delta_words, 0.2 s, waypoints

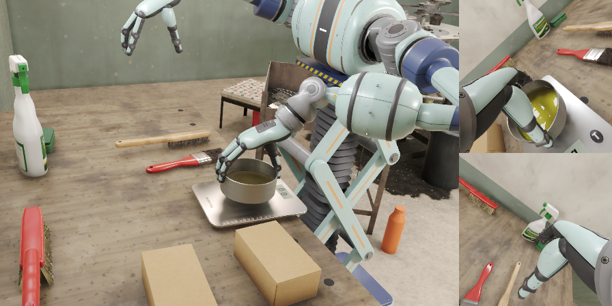R -157 250 1010, 0 100 0, -92 0 -40, 96, tips 15 -12 123, 21 106 124, 4 106 125, -13 107 122. L 74 460 826, -6 100 -1, 99 6 15, 96, tips 15 15 121, 22 -111 120, 4 -111 124, -13 -110 120. Camera 532, 3 45 89, 100 -7 0

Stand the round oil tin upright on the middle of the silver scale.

R right 0 L right 3 down 2 away 1 tipaway 0t495479503i499511503m501517503r503511503
